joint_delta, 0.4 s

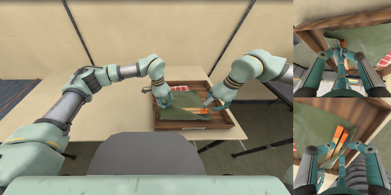R joints 104 69 -102 123 -115 101 28, 394 -325 115, 2 8 -100, -100 10 -1, 39, tips 0 -28 147, 24 14 147, -24 14 146. L joints 81 8 -81 93 -117 96 75, 429 -107 77, -16 -31 -94, 91 32 -27, 3, tips 0 5 148, 9 -8 148, -9 -8 149. Torso joints 280. Base. Head 0 50. Camera 103 -3 531, 64 0 -77, 0 -100 0

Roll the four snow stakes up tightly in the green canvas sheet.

R481498494543450528576501t500499500i501500500m500500500 L498500499499499498500497t500490495i492508495m510510493 T502 B500500500
